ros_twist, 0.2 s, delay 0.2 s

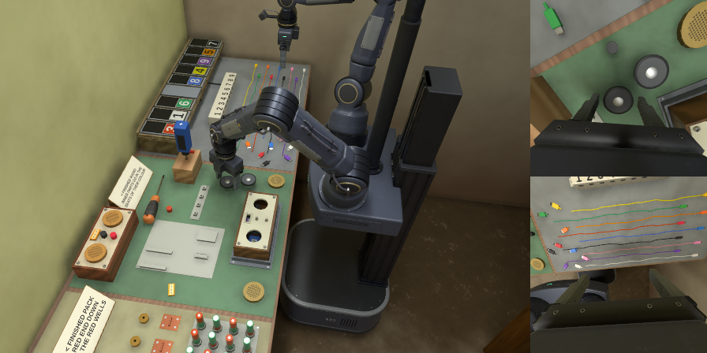R 323 -307 1092, 0 0 -100, 0 -100 0, 110. L 448 139 859, 0 0 -100, -87 49 0, 70. Base. Camera 177 1069 1890, 10 -68 -72, -99 -17 2

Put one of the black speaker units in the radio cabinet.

right_twist: {linear: {x: 0.000, y: 0.000, z: 0.000}, angular: {x: 0.00, y: 0.00, z: 0.00}}
right_gripper: {position: 0.110}
left_twist: {linear: {x: -0.003, y: 0.003, z: -0.002}, angular: {x: 0.01, y: 0.01, z: 0.00}}
left_gripper: {position: 0.043}
cmd_vel: {linear: {x: 0.000, y: 0.000}, angular: {z: 0.00}}
